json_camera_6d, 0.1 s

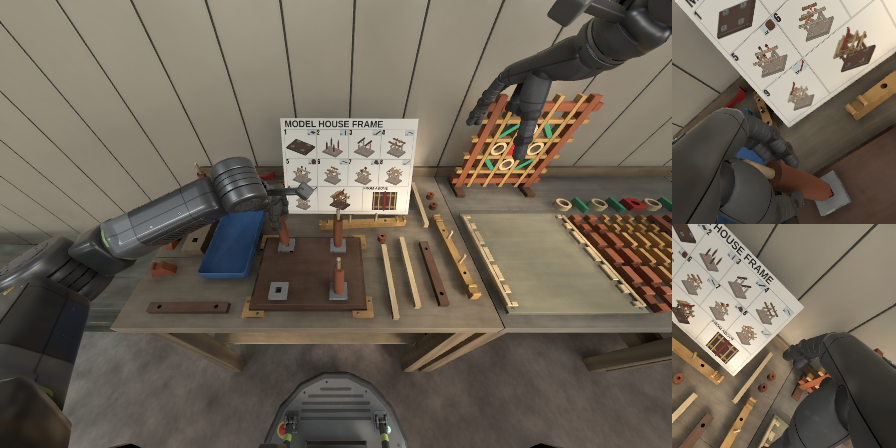R 271 -153 380, 0 66 75, -17 -74 65, 96, tips 15 -12 123, 23 106 124, 6 106 125, -10 40 66, -21 39 60. L -144 -9 576, -1 67 74, 1 74 -67, 18, tips 15 -28 124, 24 -61 125, 6 -61 125, -10 -43 56, -22 -42 50. Base. Head 0 45. Camera 1348, 0 -66 -75
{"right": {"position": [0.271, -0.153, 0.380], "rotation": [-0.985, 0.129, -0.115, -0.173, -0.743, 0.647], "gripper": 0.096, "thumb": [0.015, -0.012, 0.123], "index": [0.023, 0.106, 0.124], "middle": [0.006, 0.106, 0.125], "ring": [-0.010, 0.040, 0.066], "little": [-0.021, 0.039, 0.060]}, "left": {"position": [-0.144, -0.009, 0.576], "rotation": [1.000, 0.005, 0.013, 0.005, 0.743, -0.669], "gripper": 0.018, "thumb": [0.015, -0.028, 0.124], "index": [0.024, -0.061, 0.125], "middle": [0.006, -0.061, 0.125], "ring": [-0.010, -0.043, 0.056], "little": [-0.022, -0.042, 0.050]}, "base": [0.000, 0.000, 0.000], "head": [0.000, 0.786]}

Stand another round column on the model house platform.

{"right": {"position": [0.271, -0.153, 0.379], "rotation": [-0.985, 0.129, -0.115, -0.173, -0.744, 0.646], "gripper": 0.096, "thumb": [0.015, -0.012, 0.123], "index": [0.023, 0.106, 0.124], "middle": [0.005, 0.106, 0.125], "ring": [-0.010, 0.040, 0.066], "little": [-0.021, 0.039, 0.060]}, "left": {"position": [-0.144, -0.002, 0.583], "rotation": [1.000, 0.004, 0.013, 0.006, 0.744, -0.669], "gripper": 0.004, "thumb": [0.014, -0.038, 0.121], "index": [0.023, -0.056, 0.123], "middle": [0.006, -0.054, 0.122], "ring": [-0.010, -0.043, 0.056], "little": [-0.021, -0.041, 0.051]}, "base": [0.000, 0.000, 0.000], "head": [-0.001, 0.783]}
